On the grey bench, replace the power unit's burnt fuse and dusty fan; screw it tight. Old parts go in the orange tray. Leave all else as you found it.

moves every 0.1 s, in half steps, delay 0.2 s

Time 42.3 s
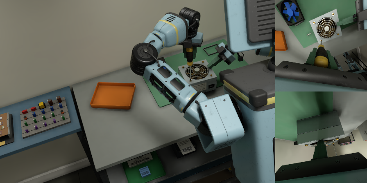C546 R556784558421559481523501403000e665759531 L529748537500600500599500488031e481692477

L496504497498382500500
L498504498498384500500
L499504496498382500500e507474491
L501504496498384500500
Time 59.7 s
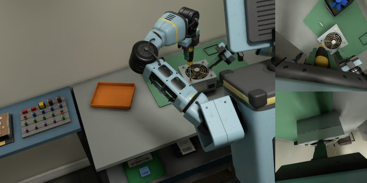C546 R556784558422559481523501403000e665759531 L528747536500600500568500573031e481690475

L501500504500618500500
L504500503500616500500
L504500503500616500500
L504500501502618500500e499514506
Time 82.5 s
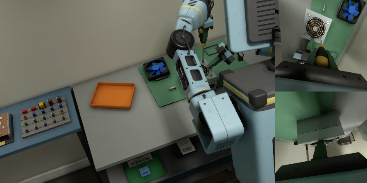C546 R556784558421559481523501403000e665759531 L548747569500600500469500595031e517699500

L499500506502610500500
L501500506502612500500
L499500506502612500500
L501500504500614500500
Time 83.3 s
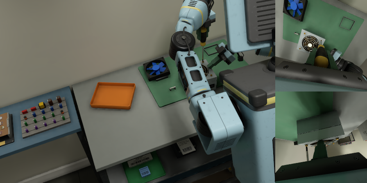C546 R556784558422559481523501403000e665759531 L548747571500600500595500533031e519702501

L502500500500618500500
L504502501500618500500
L504500499500618500500
L502500498500618500500
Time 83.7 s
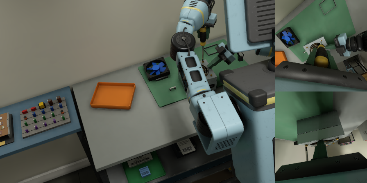C546 R556784558422559481523501403000e665759531 L549747571500600500579500439031e519703501

L502500498500616500500
L501502496500618500500
L501502496500618500500
L498500498500616500500
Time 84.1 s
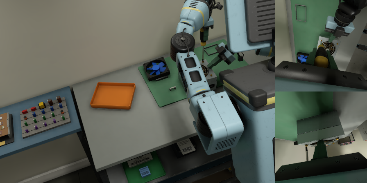C546 R556784558422559481523501403000e665759531 L550747570500600500503500400031e518704501

L498500498500616500500
L496500497500618500500
L496500497500616500500e493494495
L496504499500582500500
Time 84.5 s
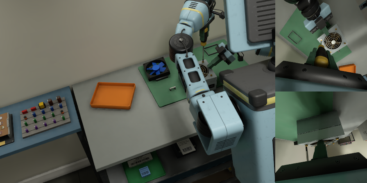C546 R556784558422559481523501403000e665759531 L550747570500600500432500427031e517705501

L498508502500534500500
L502510502500474500500
L501508504500418500500
L503506507500390500500
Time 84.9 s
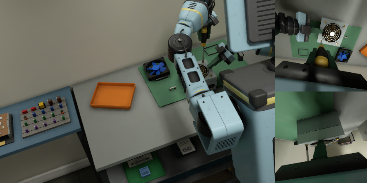C546 R556784558422559481523501403000e665759531 L549748569500600500403500477031e516705501

L503506507500382500500
L501506506500380500500
L499506508500380500500
L499506508498380500500
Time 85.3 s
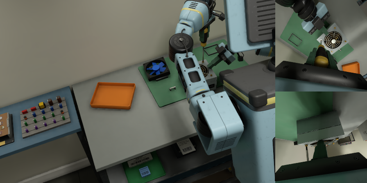C546 R556784558422559481523501403000e665759531 L550748569500600500442500418031e517704501

L499506508500382500500
L497506506500380500500
L497506506500380500500
L495506505500380500500
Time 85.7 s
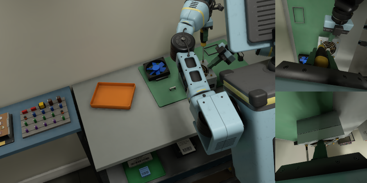C546 R556784558422559481523501403000e665759531 L550748570500600500526500404031e519704501

L495506505500380500500
L495506503500380500500
L495506503500380500500
L495506503498380500500
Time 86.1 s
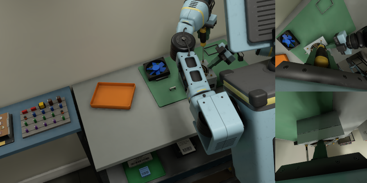C546 R556784558422559481523501403000e665759531 L549748571500600500591500459031e519703501

L496506501498382500500
L496506499500382500500e490490497
L496506499500384500500
L498506500500386500500
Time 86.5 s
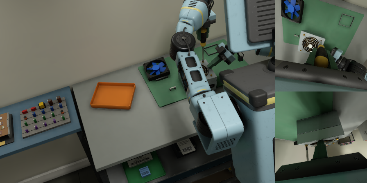C546 R556784558422559481523501403000e665759531 L548748571500600500589500545031e519703501

L498506500498386500500
L500506498498386500500
L500506498500386500500
L502506498500406500500
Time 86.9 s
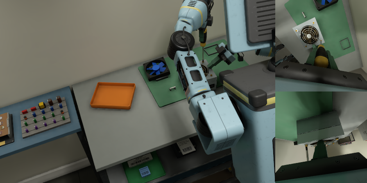C546 R556784558421559481523501403000e665760531 L548748570500600500515500599031e517700500

L500506502500450500500
hold
hold
L500506502500498500500
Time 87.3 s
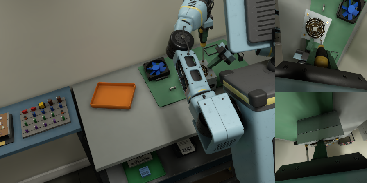C546 R556784558422559481523501403000e665760531 L548748569500600500464500593031e516699500

hold
hold
L499500504
L499496504500508500500
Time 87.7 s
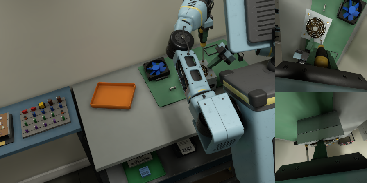C546 R556784558422559481523501403000e665760531 L548748569500600500463500593031e516699500

L499496504500546500500
L499498506502588500500
L499500506502608500500
L499500506502612500500
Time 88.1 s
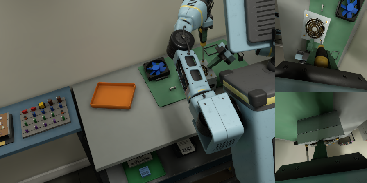C546 R556784558422559481523501403000e665760531 L548747570500600500486500599031e517700500

L499500506502612500500
L501500504500610500500
L501502504500614500500
L503502505502616500500
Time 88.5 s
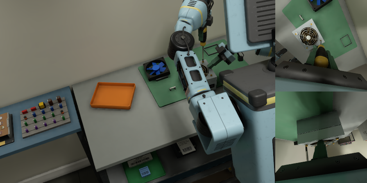C546 R556784558422559481523501403000e665760531 L548747571500600500564500577031e518702501

L503500505502618500500
L504500503500618500500
L504500503500618500500
L504502501502618500500
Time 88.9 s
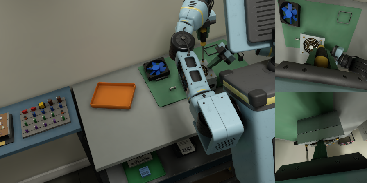C546 R556784558422559481523501403000e665760531 L548747571500600500599500512031e518703501

L504500501502616500500
L504500501500618500500e504496499
L502500498500618500500
L502500498500618500500
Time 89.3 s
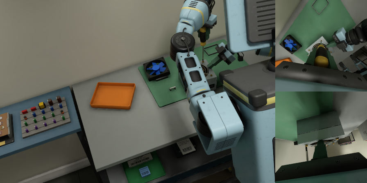C546 R556784558422559481523501403000e665759531 L550747571500600500564500423031e519703501

L501502496500616500500
L501500496500618500500
L498500498500618500500
L498500498500618500500
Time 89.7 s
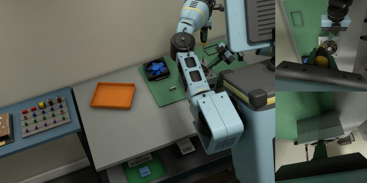C546 R556784558422559481523501403000e665759531 L550747570500600500481500402031e518704501

L496502497500618500500
L496502497500616500500
L496504499500582500500
L498508502
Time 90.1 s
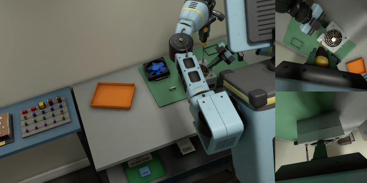C546 R556784558422559481523501403000e665759531 L550747569500600500412500453031e517705501

L500508502500472500500
L501508504500418500500
L501506506500390500500
L503506507500382500500
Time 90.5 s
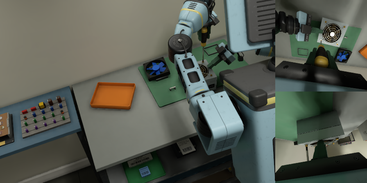C546 R556784558422559481523501403000e665759531 L550748569500600500405500468031e517705501

L501506506500380500500
L501506508500378500500
L499506508498378500500
L499506508500380500500
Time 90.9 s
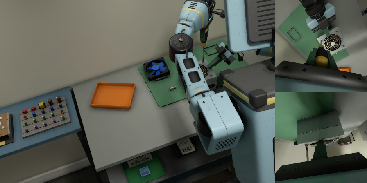C546 R556784558422559481523501403000e665759531 L550748570500600500460500408031e517705501

L497506508500382500500
L497506508500380500500e502492498
L495506505500380500500
L495506505500380500500
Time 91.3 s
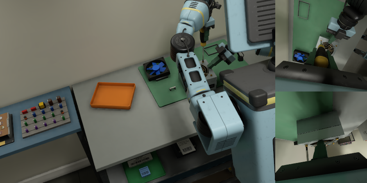C546 R556784558422559481523501403000e665759531 L550748571500600500547500411031e519704501

L495506503500380500500
L495506503500380502500
L496506501500378500500
L496506501500380500500
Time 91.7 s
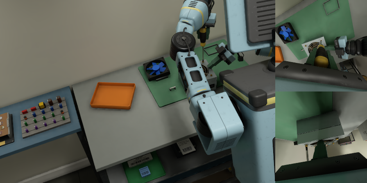C546 R556784558421559481523501403000e665759531 L549748571500600500600500491031e519703501

L496506501498382500500
L496506499498384500500
L498506500500386502500
L498506498500386502500
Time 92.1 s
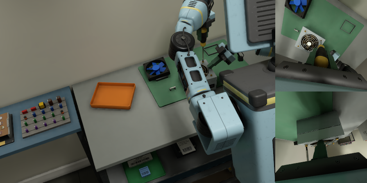C546 R556784558422559481523501403000e665759531 L548748571500600500570500571031e518702500

L500506498500386500500
L500506498500384500500
L500506500498406500500e501490496
L500506502498452500500
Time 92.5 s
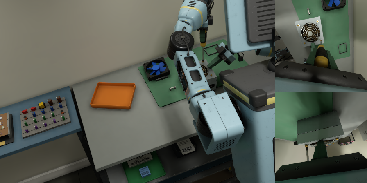C546 R556784558422559481523501403000e665759531 L548748570500600500505500600031e516701500

L500506502500484500500
hold
hold
L499502504
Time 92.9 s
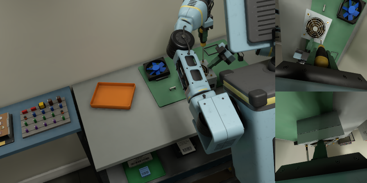C546 R556784558422559481523501403000e665759531 L548748569500600500463500593031e516699499

L499496504500506502500
L499496504500546502500
L497496506502588500500
L499500506502608500500
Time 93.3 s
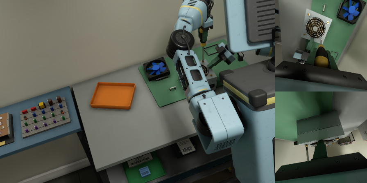C546 R556784558421559481523501403000e665759531 L548747569500600500469500595031e517699500

L499500506500612500500
L501502506500612500500
L501502506500610500500
L501500504500614500500
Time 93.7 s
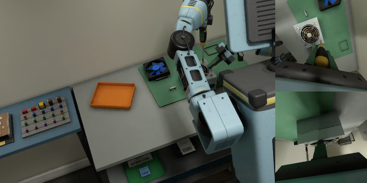C546 R556784558422559481523501403000e665759531 L548747570500600500547500588031e518701500

L503500505502616500500
L503500505502616500500
L504500503500618500500
L504502503500618500500
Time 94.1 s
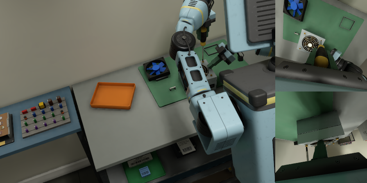C546 R556784558422559481523501403000e665759531 L548747571500600500594500533031e519702501

L504502501500618500500
L504500499500618500500
L502500498500618500500
L502500498500618500500
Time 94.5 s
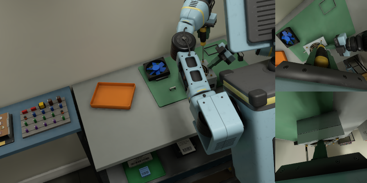C546 R556784558422559481523501403000e665759531 L549747571500600500585500448031e519703501

L502500498500616498500
L500500498500618498500
L498502498500618500500
L501502496502618500500
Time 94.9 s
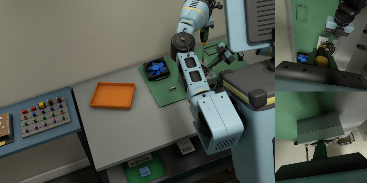C546 R556784558422559481523501403000e665759531 L550747571500600500514500401031e519704501

L499500496502618500500
L496500497500618500500
L496500499500614500500
L498504500500582500500
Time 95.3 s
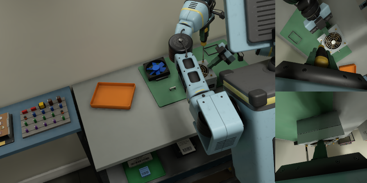C546 R556784558422559481523501403000e665759531 L550747569500600501431500427031e517705501

L498510502500534500500
L502510502500474500500e500496500
L503506505500418500500
L503506507500390500500
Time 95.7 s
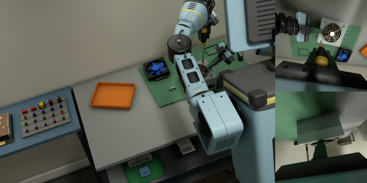C546 R556784558422559481523501403000e665759531 L549748569500600500403500474031e516705501

L501506508498380500500
L501506508500380500500
L501506506500380500500
L499506508500382500500
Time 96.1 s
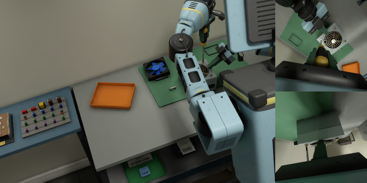C546 R556784558421559481523501403000e665760531 L550748570500600500452500412031e518704501

L497506508500380500500
L497506508500380500500
L497506508500380500500
L495506505500378500500
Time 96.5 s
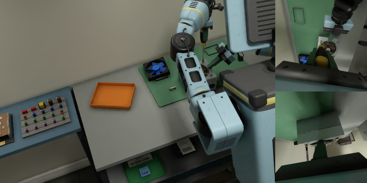C546 R556784558421559481523501403000e665760531 L550747571500600500536500407031e519704501

L495506505500378500500
L495506503500380500500
L495506503500380500500
L495506503500380500500
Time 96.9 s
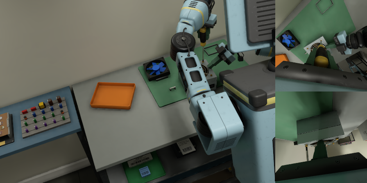C546 R556784558422559481523501403000e665760531 L549747571500600500591500460031e519703501

L496506501498380500500
L496506499500382500500e492490497
L496506499500384500500
L498506500500386500500
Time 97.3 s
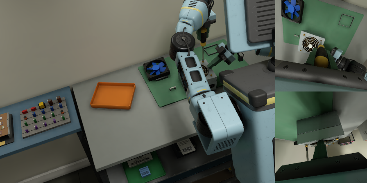C546 R556784558422559481523501403000e665760531 L548747571500600500589500545031e518703501

L498506500498386500500
L498506500498384500500
L500506498500386500500
L500506498500408500500
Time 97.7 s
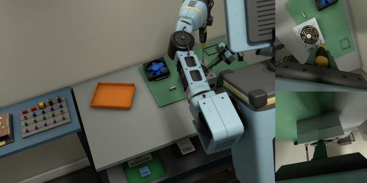C546 R556784558422559481523501403000e665759531 L548747570500600500525500597031e517701500

L500506502500450500500
hold
hold
hold
